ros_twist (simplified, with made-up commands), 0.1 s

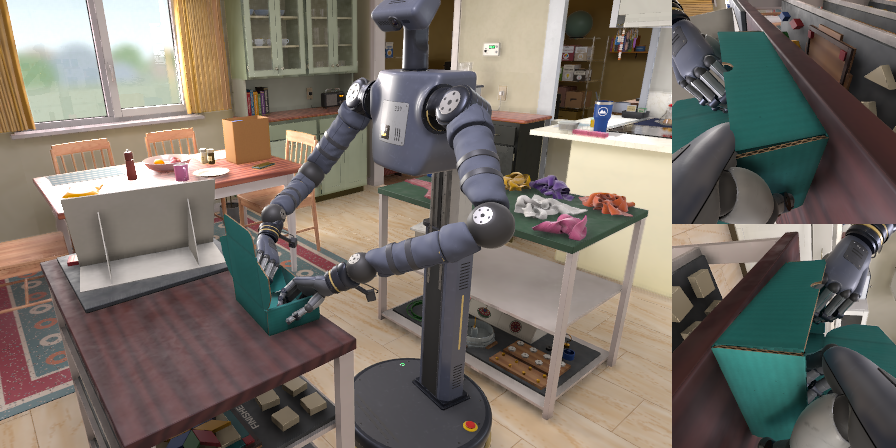R 551 -39 861, 73 11 -68, -11 99 5, 51, tips 15 14 125, 21 82 125, 4 79 125, -13 80 122, -28 82 109. L 525 164 846, 77 10 -62, -13 99 1, 3, tips 8 -38 124, 24 -56 125, 4 -57 125, -13 -57 121, -29 -57 109. Base. Camera 901 1135 1468, -44 -83 -34, -88 47 -2

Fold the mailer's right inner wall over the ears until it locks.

right_twist: {linear: {x: 0.000, y: 0.000, z: 0.000}, angular: {x: 0.00, y: 0.00, z: 0.00}}
right_gripper: {position: 0.049}
right_thumb: {thumb_x: 0.000, thumb_y: 0.000, thumb_z: 0.000}
right_index: {index_x: 0.000, index_y: 0.000, index_z: 0.000}
right_middle: {middle_x: 0.000, middle_y: 0.000, middle_z: 0.000}
right_ring: {ring_x: 0.000, ring_y: 0.000, ring_z: 0.000}
right_little: {little_x: 0.000, little_y: 0.000, little_z: 0.000}
left_twist: {linear: {x: 0.000, y: 0.000, z: 0.000}, angular: {x: 0.00, y: 0.00, z: 0.00}}
left_gripper: {position: 0.000}
left_thumb: {thumb_x: 0.000, thumb_y: 0.000, thumb_z: 0.000}
left_index: {index_x: 0.000, index_y: 0.000, index_z: 0.000}
left_middle: {middle_x: 0.000, middle_y: 0.000, middle_z: 0.000}
left_ring: {ring_x: 0.000, ring_y: 0.000, ring_z: 0.000}
left_little: {little_x: 0.000, little_y: 0.000, little_z: 0.000}
cmd_vel: {linear: {x: 0.000, y: 0.000}, angular: {z: 0.00}}
